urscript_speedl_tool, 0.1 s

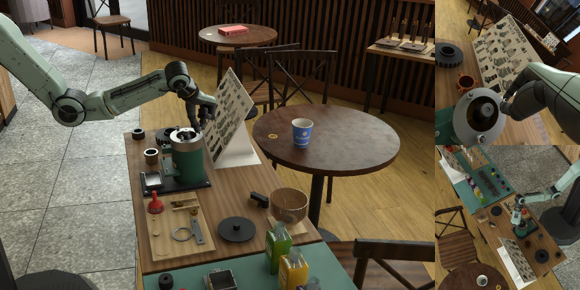R -70 667 1334, 0 100 0, 58 0 81, 0, tips 19 43 148, 22 70 150, 9 54 75, -13 51 67. Base. Camera 1680, 0 49 87, 100 1 0

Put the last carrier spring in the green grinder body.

speedl(in_tool([-0.001, -0.002, 0.016, 0.00, 0.00, 0.00]), a=5)
rq_move(255)
set_thumb([0.000, 0.000, 0.000])
set_index([0.000, 0.000, 0.000])
set_middle([0.000, 0.000, 0.000])
set_ring([0.000, 0.000, 0.000])
set_base([0.000, 0.000, 0.00])
